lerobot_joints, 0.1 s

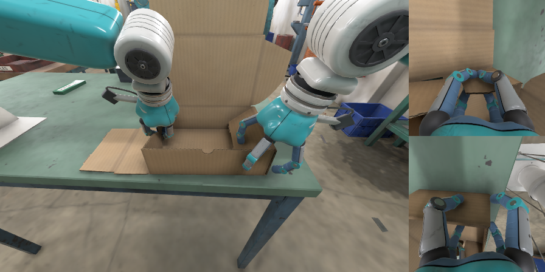R joints 57 43 -72 119 58 -77 -49, 371 -112 44, 14 17 -97, -70 71 2, 67, tips 0 -39 123, 39 0 123, 0 41 123, -45 0 123. L joints 69 30 -83 98 50 -85 -50, 464 109 30, 34 15 -93, 66 66 35, 3, tips 0 8 123, 8 0 122, 0 -8 123, -7 0 122. Torso joints 485. Base. Head 0 40. Camera 160 0 268, 77 0 -64, 0 -100 0
{"right_j1.pos": 56.5, "right_j2.pos": 43.3, "right_j3.pos": -71.8, "right_j4.pos": 118.8, "right_j5.pos": 57.7, "right_j6.pos": -77.4, "right_j7.pos": -49.1, "right_grip.pos": 53, "right_thumb_x.pos": 0.0, "right_thumb_y.pos": -39.1, "right_thumb_z.pos": 123.4, "right_index_x.pos": 39.2, "right_index_y.pos": 0.0, "right_index_z.pos": 123.1, "right_middle_x.pos": 0.0, "right_middle_y.pos": 41.0, "right_middle_z.pos": 123.0, "right_ring_x.pos": -45.1, "right_ring_y.pos": 0.0, "right_ring_z.pos": 123.0, "left_j1.pos": 69.2, "left_j2.pos": 30.0, "left_j3.pos": -83.5, "left_j4.pos": 98.3, "left_j5.pos": 50.2, "left_j6.pos": -84.6, "left_j7.pos": -49.7, "left_grip.pos": 2, "left_thumb_x.pos": 0.0, "left_thumb_y.pos": 8.2, "left_thumb_z.pos": 122.7, "left_index_x.pos": 7.6, "left_index_y.pos": 0.0, "left_index_z.pos": 122.3, "left_middle_x.pos": 0.0, "left_middle_y.pos": -8.1, "left_middle_z.pos": 123.1, "left_ring_x.pos": -6.5, "left_ring_y.pos": 0.0, "left_ring_z.pos": 121.8, "t1.pos": 484.7, "forward.pos": 0.0, "left.pos": 0.0, "turn_left.pos": 0.0, "pan.pos": 0.0, "tilt.pos": 39.9}

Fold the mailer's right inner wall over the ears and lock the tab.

{"right_j1.pos": 57.9, "right_j2.pos": 41.2, "right_j3.pos": -73.1, "right_j4.pos": 116.7, "right_j5.pos": 59.1, "right_j6.pos": -80.8, "right_j7.pos": -48.1, "right_grip.pos": 42, "right_thumb_x.pos": 0.0, "right_thumb_y.pos": -34.1, "right_thumb_z.pos": 122.3, "right_index_x.pos": 28.0, "right_index_y.pos": 0.0, "right_index_z.pos": 121.0, "right_middle_x.pos": 0.0, "right_middle_y.pos": 31.8, "right_middle_z.pos": 121.7, "right_ring_x.pos": -33.5, "right_ring_y.pos": 0.0, "right_ring_z.pos": 121.8, "left_j1.pos": 69.0, "left_j2.pos": 29.1, "left_j3.pos": -84.0, "left_j4.pos": 96.2, "left_j5.pos": 51.2, "left_j6.pos": -84.4, "left_j7.pos": -51.2, "left_grip.pos": 0, "left_thumb_x.pos": 0.0, "left_thumb_y.pos": -17.9, "left_thumb_z.pos": 102.8, "left_index_x.pos": -25.5, "left_index_y.pos": 0.0, "left_index_z.pos": 92.2, "left_middle_x.pos": 0.0, "left_middle_y.pos": 26.8, "left_middle_z.pos": 91.1, "left_ring_x.pos": 27.5, "left_ring_y.pos": 0.0, "left_ring_z.pos": 91.8, "t1.pos": 484.3, "forward.pos": 0.1, "left.pos": 0.0, "turn_left.pos": 0.0, "pan.pos": -0.1, "tilt.pos": 39.9}
